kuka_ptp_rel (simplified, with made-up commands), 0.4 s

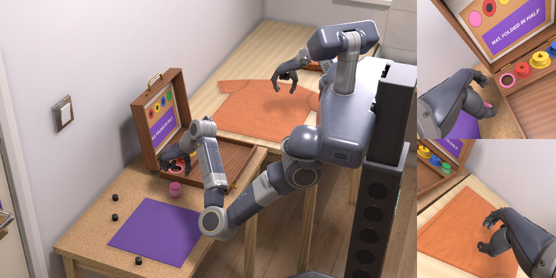R joints 96 54 -41 106 68 -104 -16, 337 -487 913, 0 0 -100, 100 0 0, 40, tips 15 19 124, 24 74 125, 6 75 125, -10 40 66, -22 39 60. L joints 23 52 -58 99 25 -92 47, 540 71 841, 0 -10 -99, -100 0 0, 59, tips 15 -10 125, 24 -83 125, 6 -84 125, -10 -41 65, -21 -39 59. Torso joints 455. Base. Camera -210 1527 2030, 33 -77 -55, -92 -40 0

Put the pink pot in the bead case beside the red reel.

R: PTP_REL {A1 -0.02, A2 0.00, A3 -0.02, A4 -0.05, A5 -0.03, A6 0.03, A7 -0.03}
R: GRIP(40.4)
L: PTP_REL {A1 4.83, A2 -1.36, A3 -1.85, A4 3.59, A5 -1.77, A6 -2.77, A7 -3.95}
L: GRIP(59.3)
L: SET_ring({ring_x 0.0, ring_y 1.0, ring_z 0.2})
